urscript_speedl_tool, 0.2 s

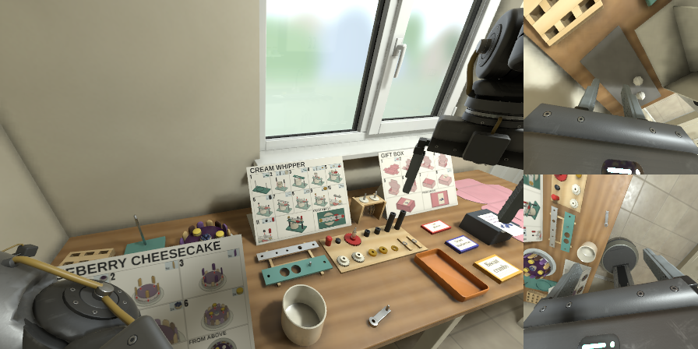R 306 191 275, 0 100 0, 77 0 -64, 110. L -548 494 241, -1 100 -3, 82 0 -58, 40. Base. Camera 1358, 0 47 88, 100 0 0

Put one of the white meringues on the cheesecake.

speedl(in_tool([0.000, 0.000, 0.000, 0.00, 0.00, 0.00]), a=5) # right
rq_move(0) # right
speedl(in_tool([-0.193, 0.145, 0.052, 0.01, -0.09, -0.27]), a=5) # left
rq_move(163) # left
set_base([0.000, 0.000, 0.00])
